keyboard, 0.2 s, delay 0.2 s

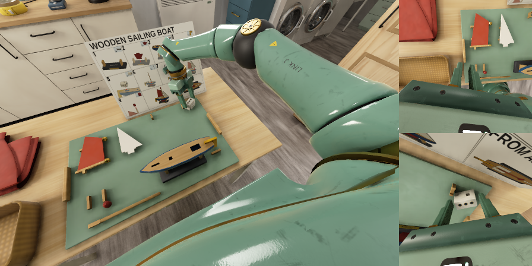R -51 443 459, 23 97 -12, 47 0 88, 60. L -439 247 64, -4 97 25, 98 0 18, 16. Base. Camera 488, 0 84 53, 100 0 0

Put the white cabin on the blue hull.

R> s1 x34
